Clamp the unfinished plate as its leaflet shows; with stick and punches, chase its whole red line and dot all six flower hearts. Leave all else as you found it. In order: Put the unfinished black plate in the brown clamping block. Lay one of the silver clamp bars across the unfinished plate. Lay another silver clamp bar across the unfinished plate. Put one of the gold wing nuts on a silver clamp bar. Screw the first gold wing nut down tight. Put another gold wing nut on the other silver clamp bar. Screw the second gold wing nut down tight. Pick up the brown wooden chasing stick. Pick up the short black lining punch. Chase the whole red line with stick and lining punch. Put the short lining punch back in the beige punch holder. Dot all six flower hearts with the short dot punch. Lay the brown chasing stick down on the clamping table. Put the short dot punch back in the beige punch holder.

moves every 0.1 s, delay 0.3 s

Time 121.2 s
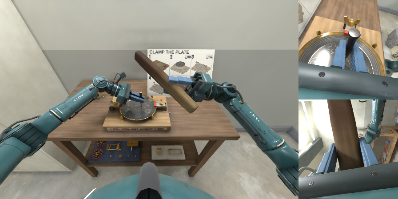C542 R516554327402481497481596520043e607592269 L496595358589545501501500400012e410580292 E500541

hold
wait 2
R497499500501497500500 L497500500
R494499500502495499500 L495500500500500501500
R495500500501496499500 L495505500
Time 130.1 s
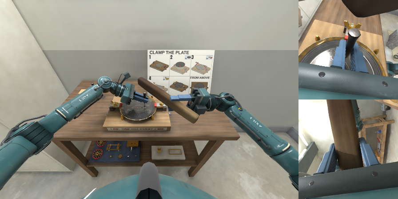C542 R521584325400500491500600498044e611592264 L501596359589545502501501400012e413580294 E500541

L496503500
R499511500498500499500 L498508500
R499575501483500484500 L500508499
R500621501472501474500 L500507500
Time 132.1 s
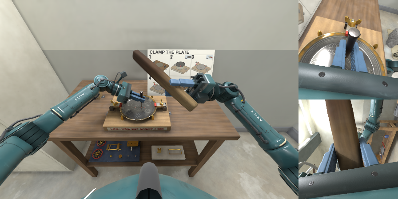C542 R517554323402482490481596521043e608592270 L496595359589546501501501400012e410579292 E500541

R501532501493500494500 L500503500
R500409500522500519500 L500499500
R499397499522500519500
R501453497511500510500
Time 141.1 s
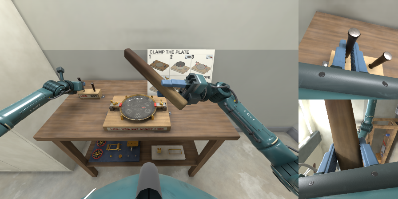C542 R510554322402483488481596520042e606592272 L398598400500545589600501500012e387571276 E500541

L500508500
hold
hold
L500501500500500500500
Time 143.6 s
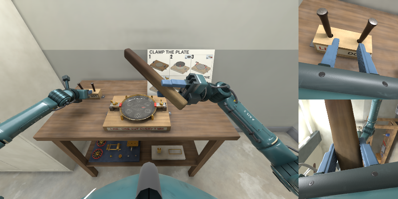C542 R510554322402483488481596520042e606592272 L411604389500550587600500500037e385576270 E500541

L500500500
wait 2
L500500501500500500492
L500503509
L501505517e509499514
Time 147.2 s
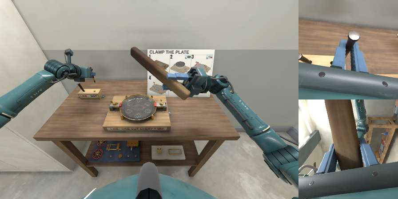C542 R516556334402485485482596519042e602589279 L425576395517552584598500480012e388566280 E500541

L535500490500519499500
L535500490500519500500
L535500489500519500500
L534500489500519500500
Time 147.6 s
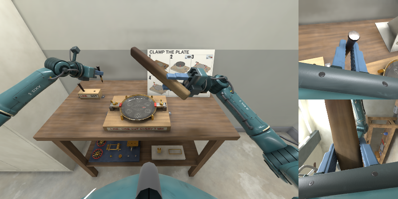C542 R516555334402485485482596519042e602589279 L439575391539552576589500455012e389566281 E500541

L534500489500519499500
L534500489500519499500
L534500488500519500500
L534501488500519500500
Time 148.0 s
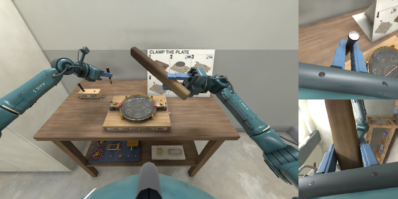C542 R516555334402485485482596519042e602589279 L454575386558552563573500432012e392567285 E500541

L533503488500519500500
L532507489500519500500
L531511489500519500500
L530516489500518500500
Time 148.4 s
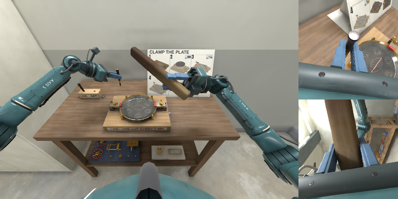C542 R516555334402485485482596519042e602589279 L468576381573552544552500414012e399568290 E500541

L529521489499518500500
L529524489499519500500
L527524490500519500500
L524522491500516500500
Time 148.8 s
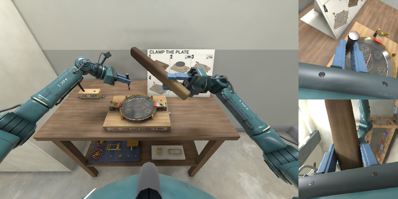C542 R516555334402485485482596519042e602589279 L480582376582552523527500404012e408571295 E500541

L519518492500513500500
L511510495500508500500
hold
L500500500
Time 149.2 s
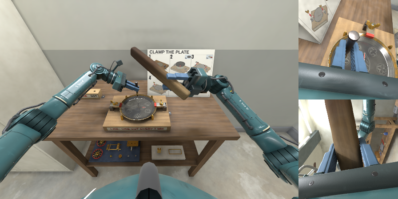C542 R516556334402485485482596519042e602589279 L490591373586552503503499400012e419572300 E500541

hold
hold
R500500501 L498502500
L497505500
L497507500
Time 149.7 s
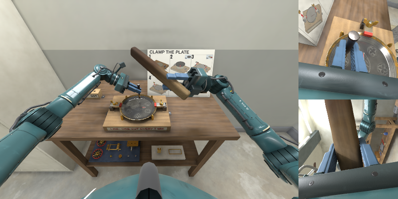C542 R516556334402484485482596519042e602589279 L491592372586552500501499400012e420572301 E500541

L499506500
L500506500
L500506500
hold
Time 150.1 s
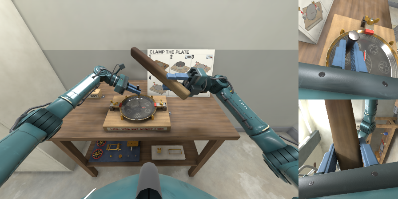C542 R516556334402485485482596519042e602589279 L490594372586552500501499400012e420573300 E500541

hold
L500507500
R500511501498500498500 L500508500
R500570502483500485500
R500613502473500476500 L500507500
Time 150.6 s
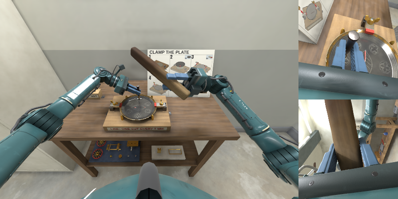C542 R516556334402485485482596519042e602589279 L490594373586551500501500400012e421573301 E500541

R501531501493500494500 L500503500
R501416499521500518500 L501499499
R508403492521500518500 L509495494
R518458484510499509500 L517493490
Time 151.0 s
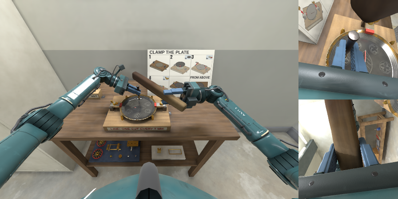C542 R515583334401500486501600498043e604591275 L490594373586551501501500400012e420573301 E500541

R526495484 L525495487
R527499484 L527497485
R521499487 L522500487
R513499492 L514503492
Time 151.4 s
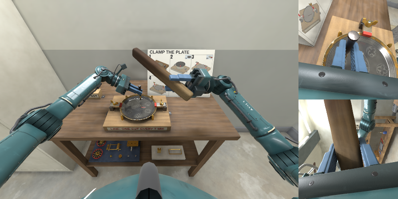C542 R521556331402485485482597519042e608589274 L495593370586552500501499400012e420574300 E500541

R505500497 L506509497
R501512499498500498500 L501511499
R500571501484500485500 L499508499
R501613501473500476500 L499506500
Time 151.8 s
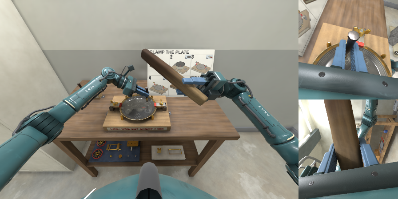C542 R528556326402485485482597519042e612588269 L503593365585552500501499400012e421576299 E500541

R501530501492500494500 L500502500
R500416498521500518500 L500498498
R499404487522501518500e499497506 L500494489
R500459475510500509500e504503490 L500491480
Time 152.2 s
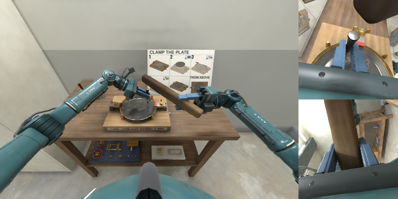C542 R528583326401500486501600497043e613589265 L503594366586551501501500400012e421577299 E500541

R501494469 L500494472
R501499468 L500497470
R500499474 L500501475
R500500484 L500503484
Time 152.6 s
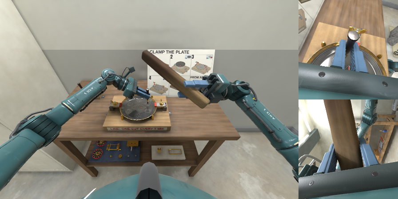C542 R528556320402485485482597519042e615588263 L503592360585552501501499400012e415578296 E500541

R500500493 L500508493
R499511498498500498500 L500511498
R499570502484500485500
R501613502474500476500
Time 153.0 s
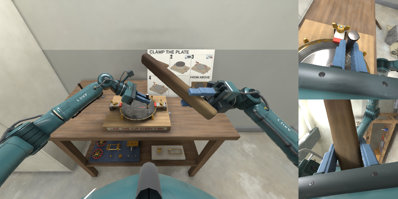C542 R529556311402485485482597519042e618588257 L503593351585552501501499400012e411580292 E500541

R501532500493500494500 L500500500
R500415500521500518500 L500497500
R500404498521500518500 L500496500
R501459497510500509500
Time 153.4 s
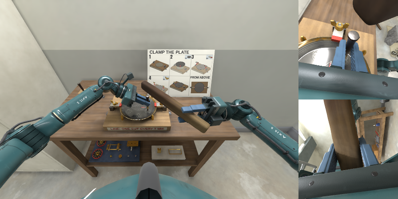C542 R529583311401501486501600498043e620588253 L503595351586551501501499400012e411581292 E500541

hold
R500499500 L500499500
hold
hold
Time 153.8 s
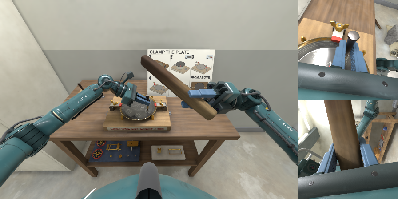C542 R529556311402485485483597519042e619587257 L503594351585552500501499400012e411580292 E500541

L500499500
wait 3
R493500495501499501500 L491496495
R486501490501498501500 L482494489
R477501486500498500500 L474495485
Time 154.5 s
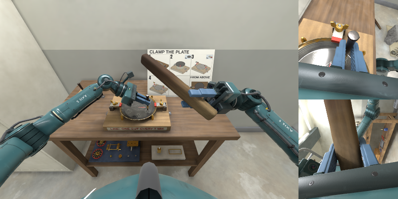C542 R529556311402485485482597519042e619587257 L503593351585552500501499400012e411580292 E500541

R474500485500499500500 L474499484
R479500488 L479501488
R488500492 L487504492
R495500496 L495508496
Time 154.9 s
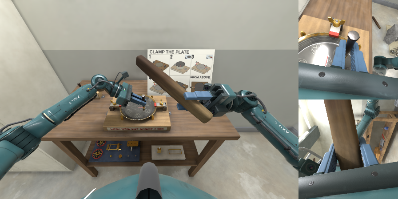C542 R522556307403485483482597519042e617589258 L495592346585552501501500400012e402580286 E500541

R498511499498500498500 L498511498
R499569502484500485500 L500509500
R501611502474500476500 L500503500
R501528500493500495500 L500499501
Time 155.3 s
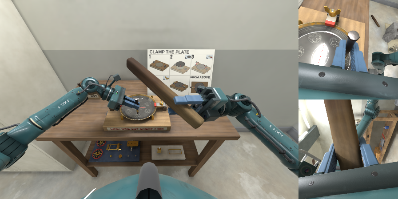C542 R517556304403485483482597519042e617590258 L491594343585552500501499400012e400581283 E500541

R499417500520500518500e491504514 L499495501
R491405501522500517500e487503525 L492492505
R484459504 L483491510
R477493512501500503500 L475495515
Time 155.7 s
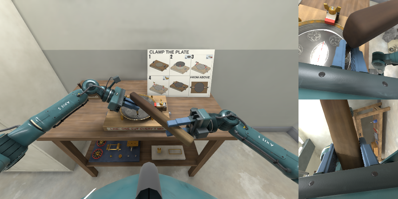C542 R517574304401494485493600504042e617590256 L490595343585552500501499400012e399580283 E500541

R474499515 L473499515
R478499512 L478502512
R487500507 L486504507
R495500503 L494508503
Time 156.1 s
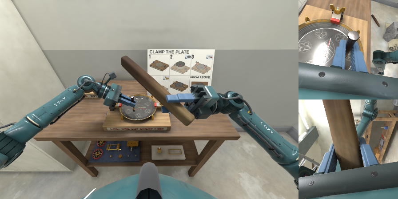C542 R510556307403486483482597518042e610592266 L483592348585552500501499400012e398578284 E500541

R498511502498501498500 L499511501
R499569502484501485500 L500509500
R501611501474500476500 L500504500
R502530500493500495500 L500500500
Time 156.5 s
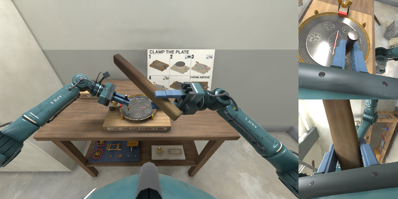C542 R505556310402486483483597518042e608592269 L478594351586552500501499400012e398579283 E500541

R500417501521500519500 L500496501
R499405507523500518500 L500493509
R501458515 L500492519
R502495527501500503500 L501496529
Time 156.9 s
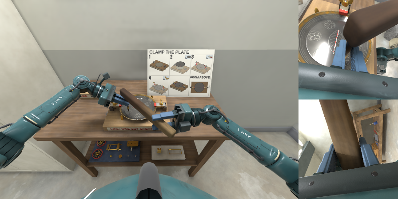C542 R505574311401495485494600504042e609593267 L478594351586552500501499400012e398578283 E500541

R501500530 L500499531
R499499524 L499502524
R499499515 L499505515
R500499507 L500508507
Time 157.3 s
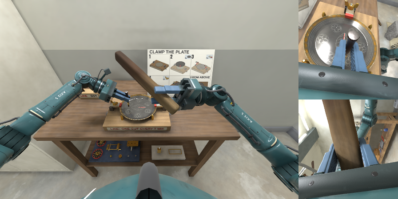C542 R505556318403485483482597519041e603592275 L478592359586552500500499400012e405576291 E500541

R500511502498501498500 L500510502
R500569501484501485500 L500508500
R500611501474500476500
R501531501493500494500 L500502500
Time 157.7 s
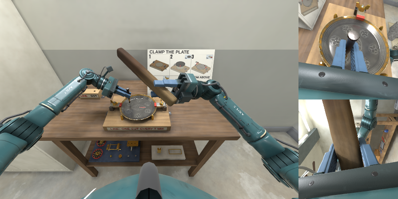C542 R505556324403485483482597519041e602591277 L478594365586552500501499400012e408576293 E500541

R500417500521500519500 L500498500
R500404498523500519500e489495517 L500497499
R501459497e492500507
hold
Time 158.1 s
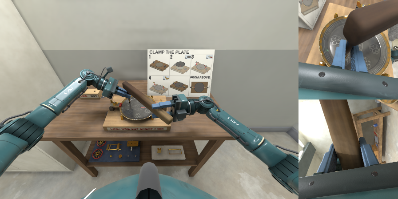C542 R504574324401495485494600504041e603591275 L478594365586551500501499400012e408575293 E500541

hold
R499500500 L499486500
L499472501
L497458500
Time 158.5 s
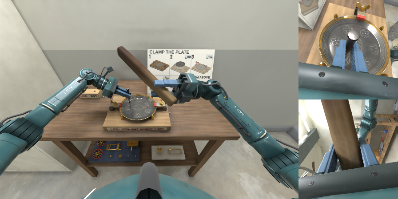C542 R505556324402485484482597519041e602591277 L478594365586552500501499400012e408575293 E500541

L495456498500499500500
L492466498500493500500
L491483498500487500500
L490494498500483500500
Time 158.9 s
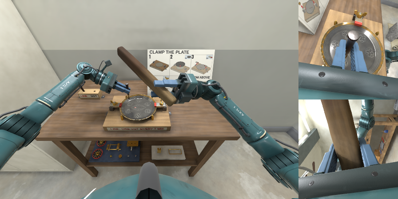C542 R505556324402485484482597519041e601592277 L477582365585552501501499400012e406569295 E500541

L489497497500483499500
L487498496500483499500
L486499496500482500500
L485499495500482500500
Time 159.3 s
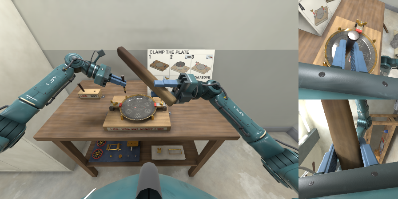C542 R505556324402485484482597519041e601592277 L473575364584552517520500402012e397569288 E500541

L485499495500483500500
L485500495500483500500
L485500495500483500500
L484500495500483500500
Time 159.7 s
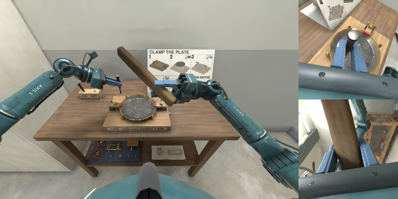C542 R505556324402485484482597519041e601592277 L467575362577552538545499411012e388569278 E500541

L484500495500483500500
L485500494500483500500
L484500494500483500500
L484500494500483500500
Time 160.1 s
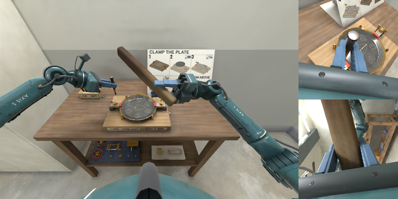C542 R505556324402485484482597519041e601592277 L461575361565552556565499424012e381566270 E500541

L484500494500483500500
L486500495500484500500
L488499496500487500500
L493500497500492500500
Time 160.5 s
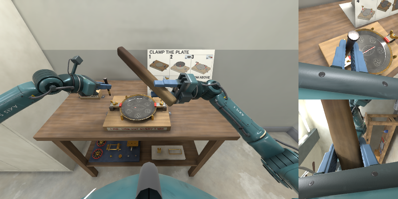C542 R505556324402485484482597519041e601592277 L454575358549552570582500443012e377564265 E500541

L497500499
hold
hold
hold
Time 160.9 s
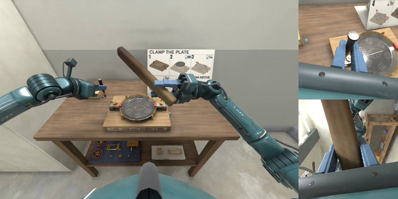C542 R505556324402485484482597519041e601592277 L450575357537552577590500457012e377564263 E500541

hold
hold
L501501499
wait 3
L490503512500495500500
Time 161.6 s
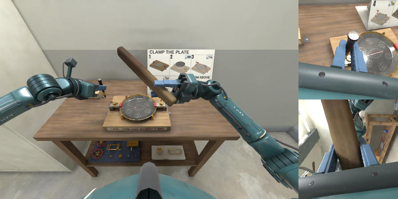C542 R505556324402485484482597519041e601592277 L450575357537552577590500457012e377564263 E500541

L479506525500491500500e504501508
L469509535500487500500
L465510539500485500500
L463511541500484500500
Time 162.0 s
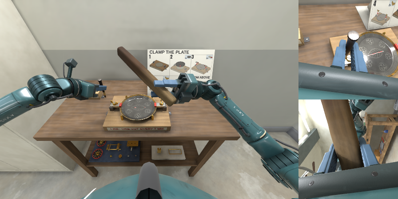C542 R505556324402485484482597519041e601592277 L447576360534552579592500461012e378565265 E500541

L462511541500484501500
L462512541500484501500
L463513540500484500500
L466519537501488500500
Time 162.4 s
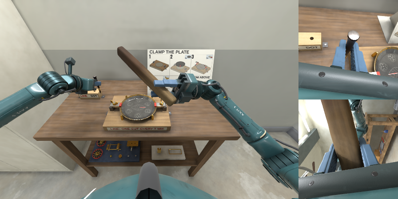C542 R505556324402485484482597519041e601591277 L433580376517552584598499480012e382568271 E500541

L471523532501494501500
L480523522
L489519513
L496517505
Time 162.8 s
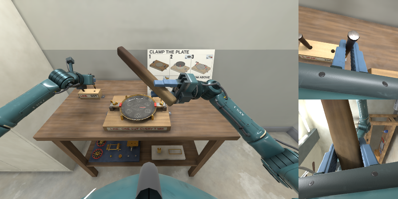C542 R505556324402485484482597519041e601591277 L419587392501552585600499499012e389572278 E500541

L499515501
L500510500
L500503500
hold
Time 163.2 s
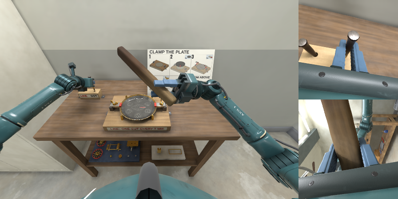C542 R505556324402485484482597519041e601591277 L415595398500552585600500500012e391574279 E500541

hold
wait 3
L499499500
hold
L500499500
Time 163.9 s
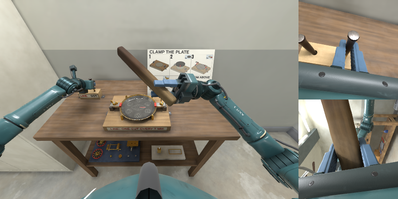C542 R505556324402485484482597519041e601591277 L415597398500552586600500500012e391574279 E500541

hold
L501501500
L500508500
L500517499
L500521499
L501520499
